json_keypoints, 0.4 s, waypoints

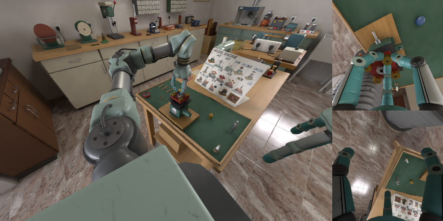R 383 -3 292, 0 0 -100, 0 100 0, 142, tips 0 -82 147, 71 41 147, -71 41 147. L 419 491 171, 0 0 -100, 96 29 0, 18, tips 0 16 146, 15 -9 147, -15 -9 146. Base. Head 59 45. Camera 67 72 538, 37 61 -70, 85 -52 0
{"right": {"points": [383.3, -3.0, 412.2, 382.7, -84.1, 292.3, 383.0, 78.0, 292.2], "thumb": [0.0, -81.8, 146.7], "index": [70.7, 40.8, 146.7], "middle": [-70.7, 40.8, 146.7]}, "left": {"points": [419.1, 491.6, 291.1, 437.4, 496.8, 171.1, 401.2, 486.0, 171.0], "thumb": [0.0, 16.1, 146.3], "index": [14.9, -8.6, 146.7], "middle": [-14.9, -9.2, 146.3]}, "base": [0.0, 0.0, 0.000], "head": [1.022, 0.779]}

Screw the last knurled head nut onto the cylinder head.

{"right": {"points": [383.4, -3.0, 412.3, 382.9, -84.2, 292.3, 383.2, 77.9, 292.2]}, "left": {"points": [419.5, 490.1, 290.3, 428.6, 482.4, 170.4, 411.3, 498.0, 170.3], "thumb": [0.0, 6.3, 142.2], "index": [1.2, -0.4, 139.6], "middle": [-2.0, -1.4, 139.5]}, "base": [0.1, -0.1, 0.000]}
